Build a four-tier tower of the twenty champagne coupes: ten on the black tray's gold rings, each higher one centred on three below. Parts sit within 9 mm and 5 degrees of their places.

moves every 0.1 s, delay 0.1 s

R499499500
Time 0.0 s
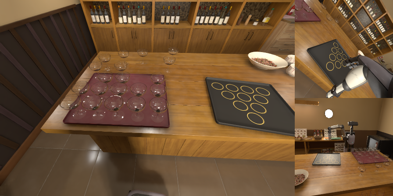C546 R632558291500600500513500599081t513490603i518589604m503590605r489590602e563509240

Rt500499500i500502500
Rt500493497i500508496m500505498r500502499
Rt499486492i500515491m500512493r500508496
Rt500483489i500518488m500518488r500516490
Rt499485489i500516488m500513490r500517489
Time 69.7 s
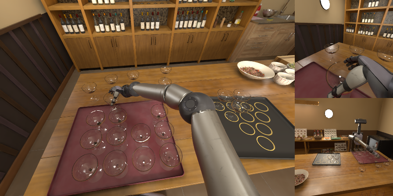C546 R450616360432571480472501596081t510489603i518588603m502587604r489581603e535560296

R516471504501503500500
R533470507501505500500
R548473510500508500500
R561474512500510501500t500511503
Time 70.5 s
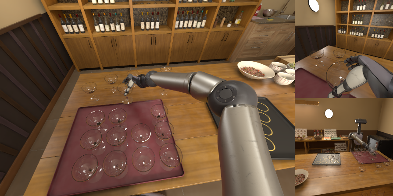C546 R476600366430571491487500599081t509489603i518588603m502587604r489582603e554544289

R571476508500512500500
R571476506500512500500
R571476505500512500500
R571477504500512500500e534488476
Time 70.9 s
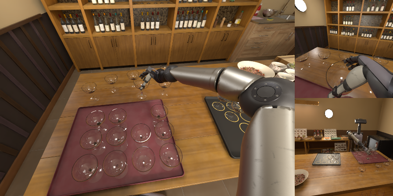C546 R496594369429570499498500600081t509489603i518588603m502587604r489582603e563540284

R571477503500511499500e533490476
R572481501500511499500
R572485500500512499500
R573490498500512500500
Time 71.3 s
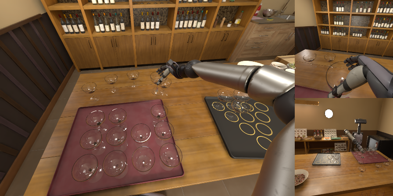C546 R519587371430571508511500599081t509489603i518588603m502588604r489582603e573537277

R573494497500512500500
R574497495500512500500
R574498494500512500500
R573498493500512500500
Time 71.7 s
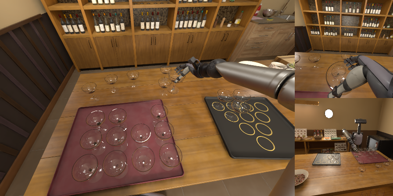C546 R542585371431570517524500597081t509489603i518588603m502588604r489582603e583536270

R573498491500512500500
R573497490500512499500
R573497488500512499500
R573497487500512499500
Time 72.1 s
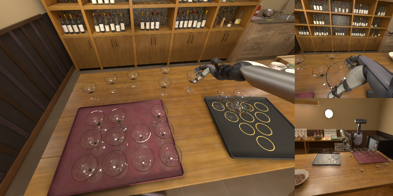C546 R566585369434570526537500593081t509489603i518588603m502588604r489582603e590538263

R573498486500512500500
R572498484500512500500
R572499483500512500500
R571499481500512500500
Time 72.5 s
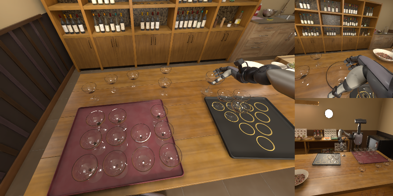C546 R589584365438570534548500588081t509489603i518588603m502588604r489582603e595541256

R571499479500512500500
R571498478500512499500e514516486
R570499476499512499500
R570499475499512499500
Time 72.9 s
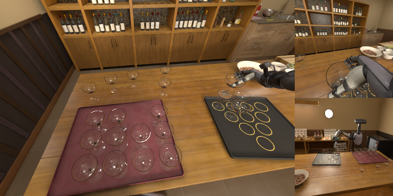C546 R612584360443570542559500581081t509489603i518588603m502588604r489582603e600544252

R569499474500512500500
R567499474500512500500
R562500474500511500500
R551507477500509499500
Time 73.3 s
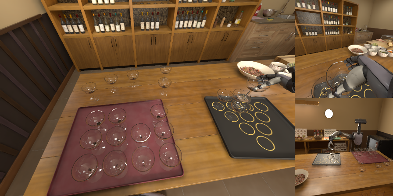C546 R634584352449570549569500572081t509489603i518588603m502588604r489582603e603549249

R538515482500508499500
R525530487500508499500
R517542491500509500500
R510544493500508500500
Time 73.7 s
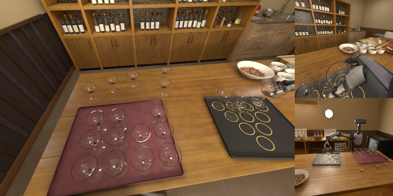C546 R649588346454571554576500565081t509489603i518588603m502588604r489582603e605554249

R507538494500507500500
R503523496
R501511497
R499503499
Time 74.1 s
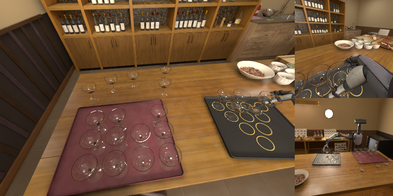C546 R652601345458571557581500559081t509489603i518588603m502588604r489582603e606558247

hold
hold
hold
R497505500
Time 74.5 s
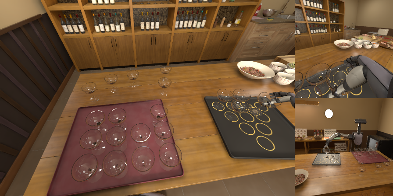C546 R653602345458571557581500559081t509489603i518588603m502588604r489582603e606559248

R496513500499500499500
R495520500
R495524501
R494524501
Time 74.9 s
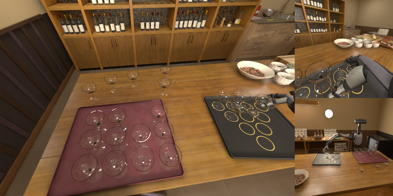C546 R652608345459572556581500559081t509489603i518588603m502588604r489582603e607560248

R494523502
R494519501
R495515501
R496510500
